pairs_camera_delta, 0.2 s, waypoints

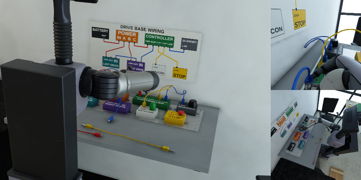R 66 -2 1708, 19 39 90, 95 17 -28, 2, tips 12 29 105, 13 50 106, 6 38 53, -9 37 47. Base. Camera 735, 5 -92 -38

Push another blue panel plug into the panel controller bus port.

position x=+1 y=+1 z=+0 rotation rx=+0.0 ry=-0.1 rz=+0.0 grip=-2 thumb thumb_x=+4 thumb_y=+26 thumb_z=-12 index index_x=+5 index_y=-25 index_z=-12 middle middle_x=+0 middle_y=+0 middle_z=+0 ring ring_x=+0 ring_y=+0 ring_z=+0 | base forward=+0 left=+0 turn_left=+0.0
